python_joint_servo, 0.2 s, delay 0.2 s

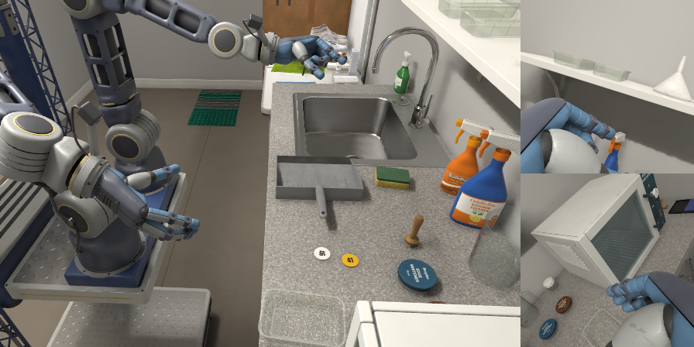R joints 19 -36 -31 140 45 34 19, 449 -296 343, 79 52 -32, 41 -84 -37, 81, tips 13 -10 103, 18 89 104, 3 90 105, -11 90 102. L joints -4 -9 9 121 23 -15 48, 689 6 432, 69 -65 -33, -72 -66 -22, 32, tips 13 -7 107, 13 -67 108, 5 -37 61, -8 -34 54. Torso joints 551. Camera 586 -703 702, -4 79 -61, 100 5 0
right.servo_j([0.340, -0.632, -0.547, 2.437, 0.785, 0.587, 0.337])
right.gripper.move(0.081)
right.move_thumb(0.013, -0.010, 0.103)
right.move_index(0.018, 0.089, 0.104)
right.move_middle(0.003, 0.090, 0.105)
right.move_ring(-0.011, 0.090, 0.102)
left.servo_j([-0.078, -0.160, 0.151, 2.105, 0.393, -0.261, 0.845])
left.gripper.move(0.032)
left.move_thumb(0.013, -0.007, 0.107)
left.move_index(0.013, -0.067, 0.108)
left.move_middle(0.005, -0.037, 0.061)
left.move_ring(-0.008, -0.034, 0.054)
torso.move(0.551)

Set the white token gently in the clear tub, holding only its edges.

right.servo_j([0.339, -0.632, -0.547, 2.437, 0.785, 0.588, 0.336])
left.servo_j([-0.064, 0.055, 0.364, 2.051, 0.752, -0.451, 0.459])
left.gripper.move(0.045)
left.move_thumb(0.012, 0.000, 0.101)
left.move_index(0.012, -0.081, 0.105)
left.move_middle(0.005, -0.036, 0.062)
left.move_ring(-0.008, -0.034, 0.055)
